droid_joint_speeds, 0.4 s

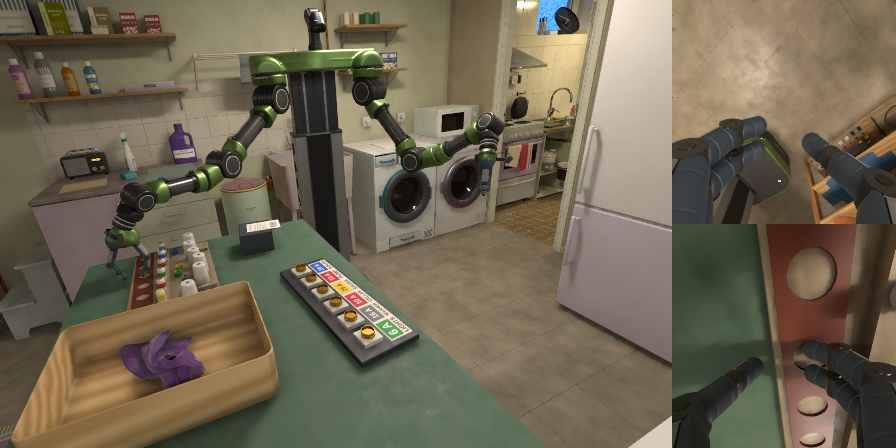R joints 46 52 41 -19 -56 -138, 585 -761 29, 14 3 -99, -18 98 0, 34, tips 0 -26 145, 12 25 147, -12 25 147. L joints 33 34 90 39 -104 125, 599 470 114, 0 0 -100, 77 -63 0, 30, tips 0 24 145, 12 -23 147, -12 -23 147. Torso joints 593. Base. Camera 1667 -376 529, -90 22 -38, 27 96 -7

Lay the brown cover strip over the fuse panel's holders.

[0.21, -0.35, 0.65, 0.19, -0.23, -0.32, 0.73, 0.000, 0.000, 0.000, 0.000, 0.000, 0.000, 0.000, 0.000, 0.000, 0.00, 0.00, 0.00, 0.00, 0.00, 0.00, 0.76, 0.000, 0.000, 0.000, 0.000, 0.000, 0.000, 0.000, 0.000, 0.000, 0.000, 0.000, 0.000, 0.000]
